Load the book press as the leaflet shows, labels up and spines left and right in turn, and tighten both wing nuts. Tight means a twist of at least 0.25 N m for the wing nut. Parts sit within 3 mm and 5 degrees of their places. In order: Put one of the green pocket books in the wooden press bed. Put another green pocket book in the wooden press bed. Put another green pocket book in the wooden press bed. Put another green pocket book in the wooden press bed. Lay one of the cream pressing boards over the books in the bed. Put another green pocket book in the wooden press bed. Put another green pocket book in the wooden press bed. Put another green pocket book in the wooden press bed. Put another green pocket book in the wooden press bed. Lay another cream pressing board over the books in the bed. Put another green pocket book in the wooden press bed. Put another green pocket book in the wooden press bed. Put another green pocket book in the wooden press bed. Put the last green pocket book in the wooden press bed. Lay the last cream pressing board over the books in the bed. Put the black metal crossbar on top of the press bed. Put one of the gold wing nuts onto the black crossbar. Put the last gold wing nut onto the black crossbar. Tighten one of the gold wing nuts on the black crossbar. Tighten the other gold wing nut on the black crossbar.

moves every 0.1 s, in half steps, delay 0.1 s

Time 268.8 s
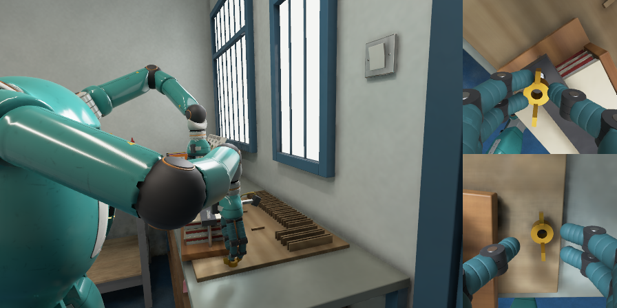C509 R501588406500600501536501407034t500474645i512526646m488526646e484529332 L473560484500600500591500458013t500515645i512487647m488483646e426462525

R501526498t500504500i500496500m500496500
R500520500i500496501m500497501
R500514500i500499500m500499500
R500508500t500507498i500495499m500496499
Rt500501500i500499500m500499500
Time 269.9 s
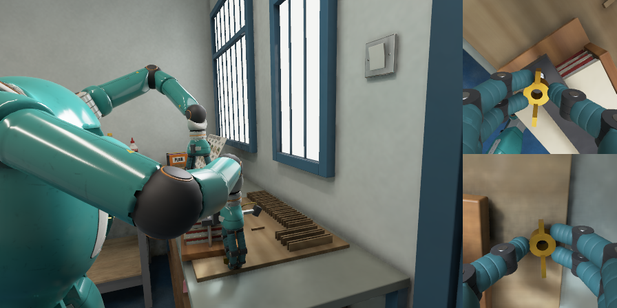C509 R501593405500600501535501406018t500482646i512517647m488517647e483531333 L473560484500600500591500458013t500515645i512487647m488483646e426462525

Rt500503499i500497499m500498499
Rt500509497i500493498m500497498
R500498500t500510497m500497498
Rt500508498
Ri500493498m500495498
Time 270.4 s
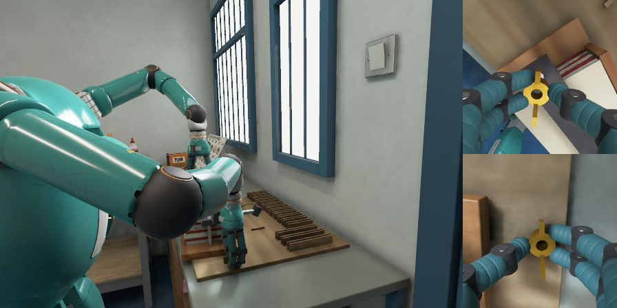C509 R501593405500600501535501407015t500483645i512516646m488516646e483531333 L473560484500600500591500458013t500515645i512487647m488483646e426462525

R500496500t500509497i500492498m500494498
R500478500500496500500
R499454502500486500500i500491497
R497422503500458500500t500510496e519450499
R495398505500428500500m500494498e523432500
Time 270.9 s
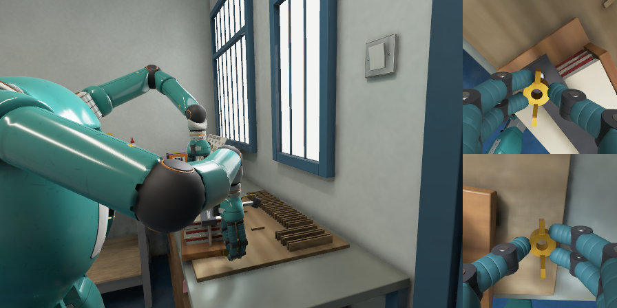C509 R501583406500600501549501413015t500483645i512516647m488516646e485525332 L473560484500600500591500458013t500515645i512487647m488483646e426462525

R494386507498408499500t500511496i500490497m500493498
R491390510498400501500t500512495i500489496m500492497
R486414513499398502500
R479442517499398502500
R475464522499398502500i500488495
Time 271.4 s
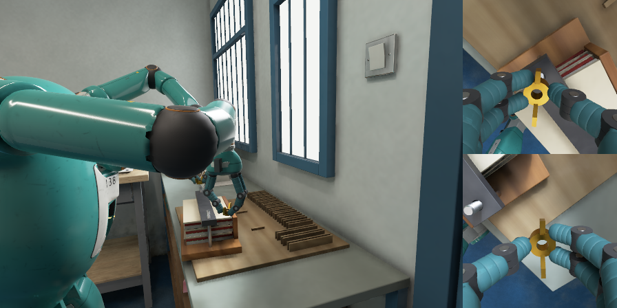C509 R497557409500600501600500498014t500484645i512516647m488515646e490510334 L473560484500600500591500458013t500515645i512487647m488483646e426462525

R472478526498398501500
R470488525498398499500
R470494525500396500500
R473502522499398502500
R476506520499400502500
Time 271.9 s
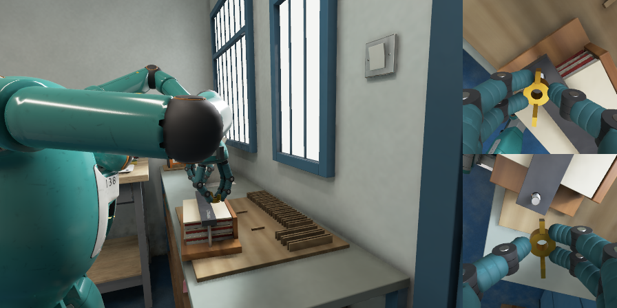C509 R489555416500600500558500581014t500484645i512516646m488515646e491507341 L473560484500600500591500458013t500515645i512487647m488483646e426462525

R478508519500404500500
R481510517500414500500
R487518511500440500500
R492524506500466500500
R497518503500486500500
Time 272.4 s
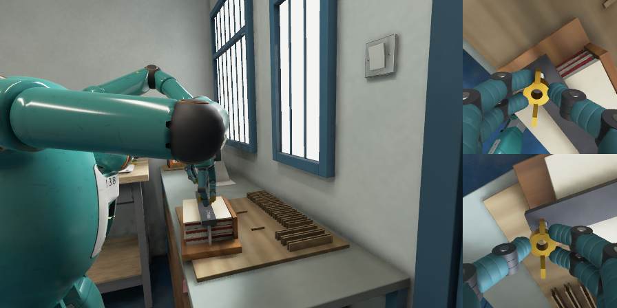C509 R485559419500600500505500600014t500484645i512516646m488515646e492509345 L473560484500600500591500458013t500515645i512487647m488483646e426462525

R500506500500496500500
hold
hold
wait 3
R502504501503500503500 L501504496504500501500
R504506501505500505500 L504508493506500502500
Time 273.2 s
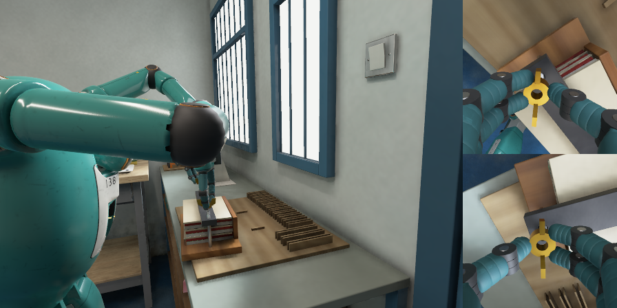C509 R485560419499600501503499600014t500484645i512516646m488515646e491510344 L473560483500600501591501458013t500515645i512487647m488483646e427462524

R504506499 L504506493504500501500
R502504501502500501500 L501504498
R499506502 L500506500
R498508499 L500508500
R500510500 L500510500
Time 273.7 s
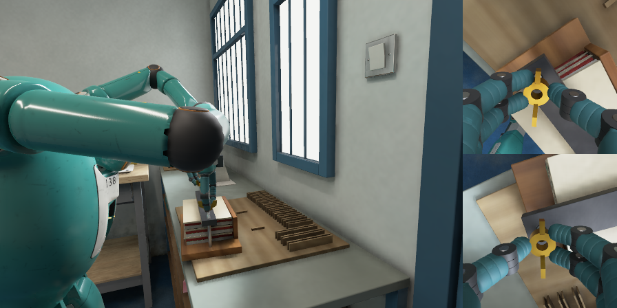C509 R486562419498600503503497600014t500484645i512516646m488515646e491512343 L474562483499600503591502458013t500515645i512487647m488483646e429462523

R500510500500494500500 L500510500
R500510500500460500500 L500510500
R502510501499422502500 L500510500
R502510501498406501500 L500510500
R501508502498410499500 L500508500
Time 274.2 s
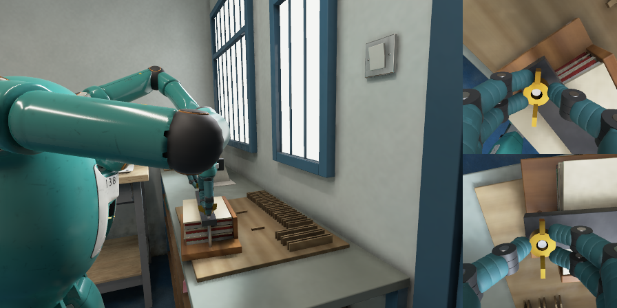C509 R486565419496600502464497593014t500484645i512516646m488515646e491512344 L474565483499600503591502458013t500515645i512487647m488483646e430464523

R499506502500444500500 L500508500
R500506500500488500500i500487495m500493498 L500506500500508500500
R499504498500544500500 L501504498500548500500
R496500499502590499500e498504491 L499502496502592501500i500505498e499506504
R496500499502612499500 L499500496502612499500t500490496i500506497m500511496
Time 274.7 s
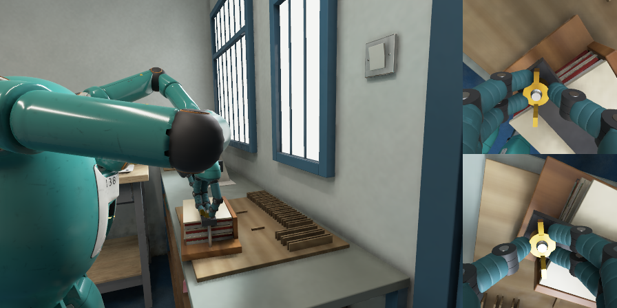C509 R486566419496600501456497590014t500484645i512514646m488516646e491512344 L474566483500600503577502437013t500515645i512487647m488483646e431465523

R499500498502608501500i500491496 L499500498500606500500t500489495i500507497m500512496
R500500500500568500500t500510497i500493497m500493498 L499500498500566500500e497502503
Rt500507498i500494498m500494499 L498500499500524500500
R501500498500504500500
Rt500508497m500494498 L500500500t500488495
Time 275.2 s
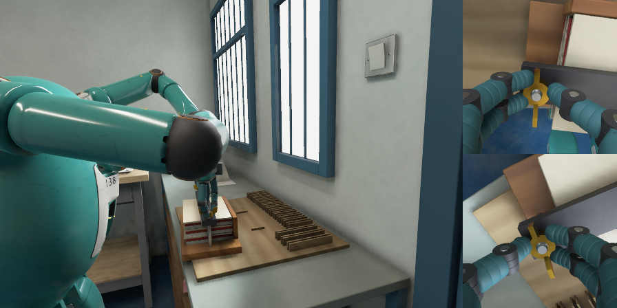C509 R485566419498600503516497599013t500484645i512513646m488516647e490514343 L474566482502600503526502403013t500515645i512487646m488483646e430466524

Rt500507498i500495498m500495498 Lt500491497i500505499m500510497
R502498501t500502499i500498499m500498499 L500498500t500497499i500502499m500503499
R502494501t500499500i500501500m500501500 L500494500t500501500i500499500m500499500
R500492500t500497500i500502500m500502500 L500492500t500502500i500498500m500498500
R500490500t500497500i500503500m500503500 L498492501t500503500i500497500m500497500
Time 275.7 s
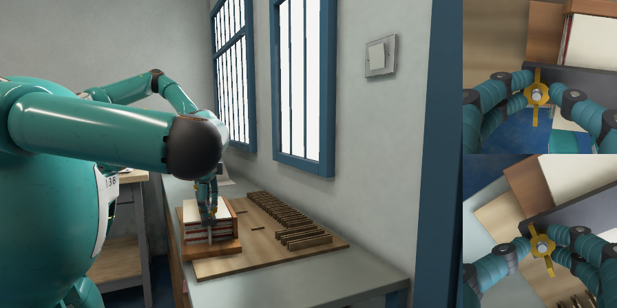C509 R485565419498600503516497599017t500482645i512515646m488518647e491514343 L474565482502600503526502403016t500517646i512486647m488481647e429466524

R500492506497500497500t500496500i500504500m500504500 L496492507498500501500t500504500i500496500m500496500
R500496516493500496500t500488500i500512500m500511500 L490494512495500503500t500512500i500486500m500488500
R490498522t500485500i500517500m500515500 L481496516t500516500i500482500m500485500
R479498525498498499500t500487500 L471498515m500489500
R471498529500488500500 L463498515500488500500
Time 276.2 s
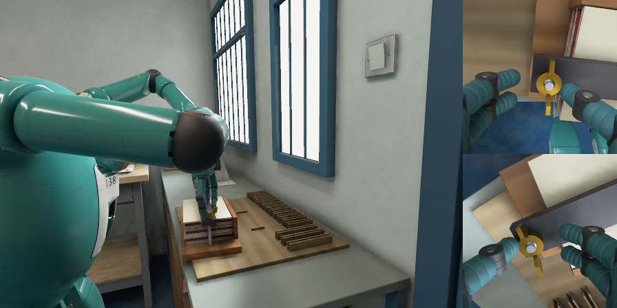C509 R483564424500600500515500599048t500467645i512532646m488532647e491512349 L469564485501600501527500404049t500533646i512468647m488467647e424465528

R472500534500478500500i500504500 L461498520500476500500
R484502541500474500500 L471500531500474500500
R498500543500472500500 L482502541500474500500
R515500535500472500500t500503500 L499502541499472502500
R529500524500472500500 L517500536500472500500e493498502
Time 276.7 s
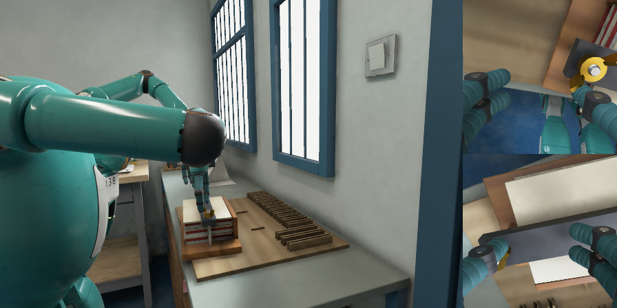C509 R481564433500600499492501600054t500462646i512534646m488534647e491512359 L463564493500600500548500412054t500537646i512466647m488466647e415466533

R536500506500472500500t500504500 L532500519500472500500t500496499
R537502487500472500500 L539500502500472500500
R529502469500472500500 L538502483500472500500
R516502459500472500500 L532500467500472500500
R499502452500472500500t500498500 L517500455500472500500t500502501
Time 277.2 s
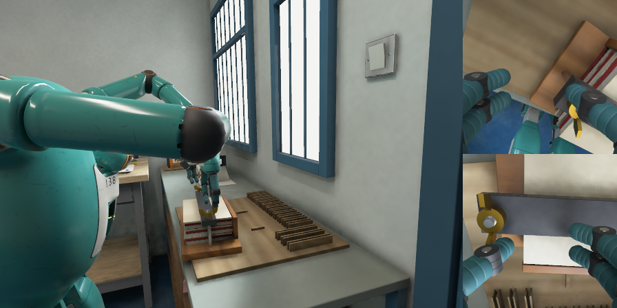C509 R488564429500600500466500594048t500469645i512534646m488534647e492510355 L472564493500600500570500428048t500531645i512466647m488466647e422465530

R482502452500472500500t500497500 L502502449500472500500t500504501
R465500461500472500500t500496500 L485500450500472500500
R453500475500472500500t500495500 L469500456500472500500t500504501e511484484
R448500492500472500500 L457500469500472500500t500503501e498482493
R450500507499474502500t500498500 L450500486500472500500t500502500e487488503
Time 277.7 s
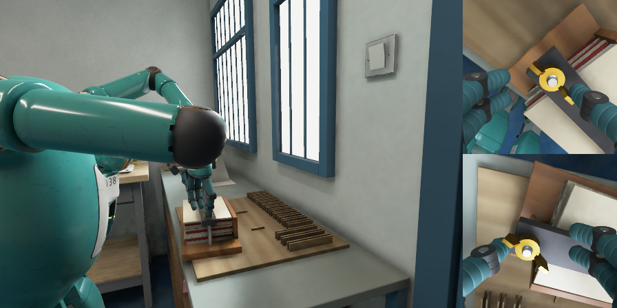C509 R479564421501600500442500581054t500463645i512534646m488534647e491511347 L467564481500600501586500450053t500537646i512466647m488466647e426462525

R458500524499474502500 L453502506498472499500e473492515
R471500536500472500500t500502500 L461502520500474500500t500498500
R489500540500472500500 L476500533499474502500t500496500
R506498537500472500500t500505500 L491500539499472502500
R524500527500472500500 L511502536500472500500t500495499
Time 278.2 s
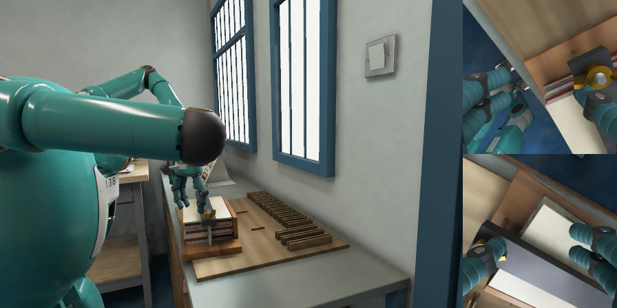C509 R474564429500600500423500563054t500462646i512534646m488534647e492511356 L459564486500600500596500474054t500537646i512466647m488466647e418462530

R536500514500472500500t500504500 L527500528500472500500t500496499
R541502495500472500500 L540500513500472500500
R541502478500472500500 L547502496500472500500
R530502460500472500500 L544502477500472500500t500502500
R518502451500472500500t500497500 L535500462500472500500
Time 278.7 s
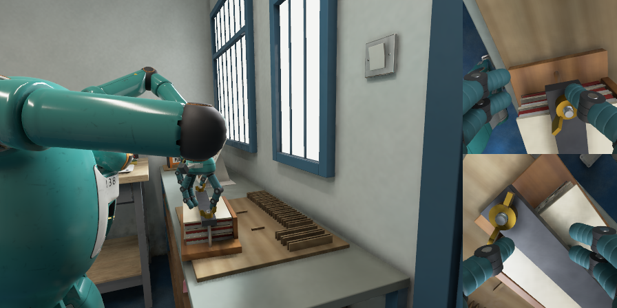C509 R483564426500600500408500540048t500469645i512534646m488534647e492509352 L468565488500600500600500500048t500531645i512466647m488466647e423463527

R500502448500472500500t500496500 L520500450500472500500t500504501e541490464
R483500450500474500500t500496500 L505500445500472500500t500504501
R468500458498474499500t500497500 L487500449500472500500t500504501
R457502474498472501500t500498500 L470502458498474499500
R454500494499472502500 L461500475498474499500
